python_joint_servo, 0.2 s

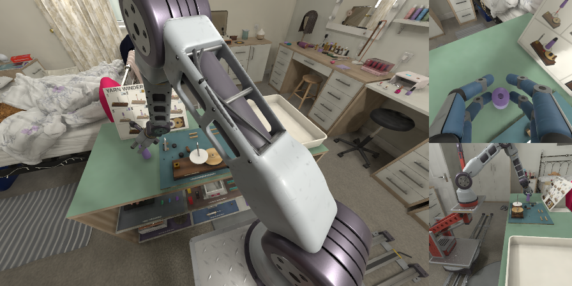R joints -28 49 105 -62 -24 125, 837 403 879, 35 59 -73, 86 -50 0, 20, tips 18 -18 147, 18 18 146, -18 23 148, -18 -23 148. Torso joints 450. Base. Head -16 47. Camera 269 169 1420, 65 -18 -74, -27 -96 0
arm.servo_j([-0.483, 0.847, 1.829, -1.078, -0.421, 2.180])
arm.gripper.move(0.020)
arm.move_thumb(0.018, -0.018, 0.147)
arm.move_index(0.018, 0.018, 0.146)
arm.move_middle(-0.018, 0.023, 0.148)
arm.move_ring(-0.018, -0.023, 0.148)
torso.move(0.450)
base.move(0.000, 0.000, 0.000)
head.move(-0.275, 0.827)

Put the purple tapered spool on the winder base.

arm.servo_j([-0.446, 0.743, 1.924, -1.147, -0.432, 2.219])
arm.gripper.move(0.021)
arm.move_thumb(0.018, -0.019, 0.147)
arm.move_index(0.018, 0.019, 0.147)
arm.move_middle(-0.018, 0.015, 0.146)
arm.move_ring(-0.018, -0.015, 0.146)
